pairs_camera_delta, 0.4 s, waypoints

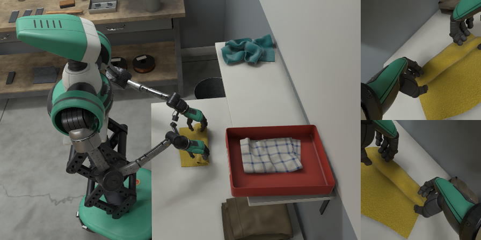R 87 174 1744, 10 65 75, 97 -24 7, 32, tips 15 23 124, 21 71 125, 4 70 125, -12 71 121, -27 73 109. L 88 49 1856, 10 69 71, -99 -1 15, 33, tips 15 -23 124, 21 -71 125, 4 -71 125, -12 -71 121, -27 -73 109. Base. Camera 2241, -6 -67 -74

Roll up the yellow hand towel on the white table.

R: position x=+14 y=-11 z=-13 rotation rx=+0.5 ry=-5.4 rz=+4.8 grip=+1 thumb thumb_x=+0 thumb_y=+0 thumb_z=+0 index index_x=+0 index_y=+0 index_z=+0 middle middle_x=+0 middle_y=+0 middle_z=+0 ring ring_x=+0 ring_y=+0 ring_z=+0 little little_x=+0 little_y=+0 little_z=+0 | L: position x=+14 y=-13 z=-12 rotation rx=-0.8 ry=-4.9 rz=+5.0 thumb thumb_x=+0 thumb_y=+0 thumb_z=+0 index index_x=+0 index_y=+0 index_z=+0 ring ring_x=+0 ring_y=+0 ring_z=+0 little little_x=+0 little_y=+0 little_z=+0 | base forward=+0 left=+0 turn_left=+0.0
